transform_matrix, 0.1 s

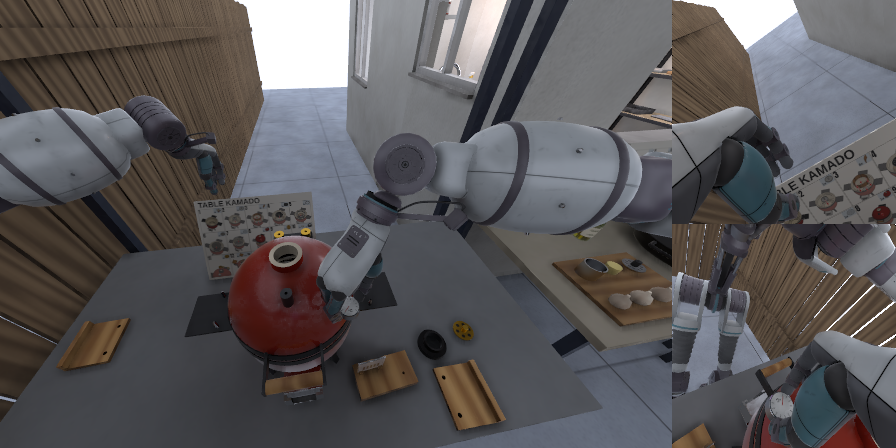R 397 36 356, 1 0 -100, -80 61 -1, 19, tips 21 31 153, 22 85 155, 9 56 79. L 721 521 353, 0 0 -100, -93 -37 0, 34, tips 22 -31 153, 34 -85 154, 9 -85 154. Base. Head 12 41. Camera 188 17 731, 74 15 -66, 20 -98 0
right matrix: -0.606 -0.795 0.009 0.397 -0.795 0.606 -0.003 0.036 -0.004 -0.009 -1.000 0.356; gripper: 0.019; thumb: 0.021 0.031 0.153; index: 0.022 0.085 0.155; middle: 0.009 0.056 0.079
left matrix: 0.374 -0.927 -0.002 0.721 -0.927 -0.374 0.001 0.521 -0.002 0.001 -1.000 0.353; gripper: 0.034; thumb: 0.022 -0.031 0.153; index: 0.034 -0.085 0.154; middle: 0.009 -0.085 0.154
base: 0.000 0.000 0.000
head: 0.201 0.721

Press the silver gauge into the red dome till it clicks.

right matrix: -0.616 -0.787 0.008 0.394 -0.787 0.616 0.000 0.072 -0.005 -0.007 -1.000 0.398; gripper: 0.004; thumb: 0.022 0.046 0.150; index: 0.025 0.071 0.152; middle: 0.009 0.055 0.080
left matrix: 0.374 -0.928 -0.002 0.721 -0.928 -0.374 0.001 0.521 -0.001 0.001 -1.000 0.352; gripper: 0.033; index: 0.033 -0.085 0.154
head: 0.199 0.721
